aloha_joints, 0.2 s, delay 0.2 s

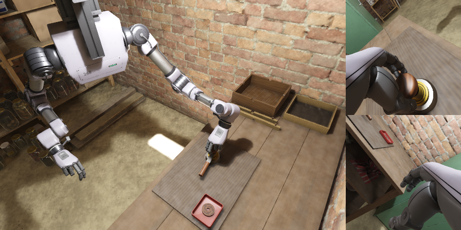R joints -46 22 132 20 -30 -24, 289 -292 138, 35 -8 -93, 82 51 26, 66, tips 15 6 125, 24 87 125, 5 87 126, -11 40 66, -27 38 59. L joints 19 27 76 61 -89 -78, 487 375 99, -1 1 -100, -29 96 1, 55, tips 15 -11 124, 24 -82 125, 5 -82 125, -11 -40 66, -27 -37 59. Torso joints 785. Base. Camera 1032 -110 982, -67 33 -66, 49 87 -8
[0.329, 0.470, 1.320, 1.071, -1.550, -1.356, 0.58, 0.015, -0.011, 0.124, 0.024, -0.082, 0.125, 0.005, -0.082, 0.125, -0.011, -0.040, 0.066, -0.027, -0.037, 0.059, -0.804, 0.379, 2.301, 0.351, -0.524, -0.418, 0.69, 0.015, 0.006, 0.125, 0.024, 0.087, 0.125, 0.005, 0.087, 0.126, -0.011, 0.040, 0.066, -0.027, 0.038, 0.059, 0.785, 0.000, 0.000, 0.000]

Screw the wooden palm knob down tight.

[0.035, 0.423, 1.678, 0.639, -1.097, -0.355, 0.57, 0.015, -0.011, 0.124, 0.023, -0.082, 0.125, 0.005, -0.081, 0.125, -0.011, -0.040, 0.066, -0.027, -0.037, 0.059, -0.804, 0.379, 2.300, 0.348, -0.522, -0.417, 0.69, 0.015, 0.006, 0.124, 0.025, 0.087, 0.125, 0.005, 0.087, 0.126, -0.012, 0.041, 0.065, -0.027, 0.038, 0.060, 0.785, 0.000, 0.000, 0.000]
